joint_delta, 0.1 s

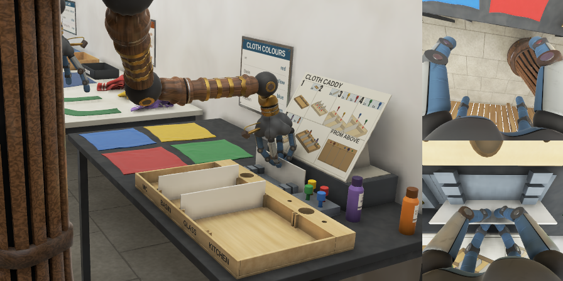R joints -41 48 79 81 -44 -76 -53, 790 -302 902, 24 -13 -96, 93 31 20, 17, tips 0 -18 179, 18 0 179, 0 19 179, -17 0 180. L joints 89 69 -92 131 73 -102 156, 465 426 1109, 0 0 -100, 42 -91 0, 195, tips 0 110 179, 110 0 179, 0 -110 179, -110 0 179. Torso joints 503. Base. Camera -902 -1104 1521, 81 52 -29, 55 -84 3

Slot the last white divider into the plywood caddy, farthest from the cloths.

R500500500500500500500483t500505500i495500500m500494499r506500499 B500500500
